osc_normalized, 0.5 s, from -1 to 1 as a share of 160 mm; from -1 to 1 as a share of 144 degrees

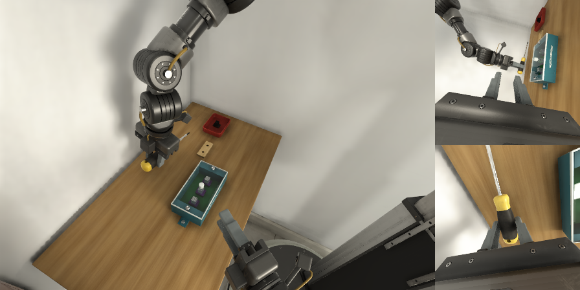R 518 -350 802, 17 -9 -98, -72 67 -18, 33. L 365 -102 895, 35 -94 0, 0 0 -100, 28. Camera 450 82 1326, -17 -66 -73, -98 15 10

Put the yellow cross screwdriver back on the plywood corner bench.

[0.008, -0.010, -0.221, 0.003, -0.001, -0.013, 1.00, 0.000, 0.000, 0.000, 0.000, 0.000, 0.000, 0.49]
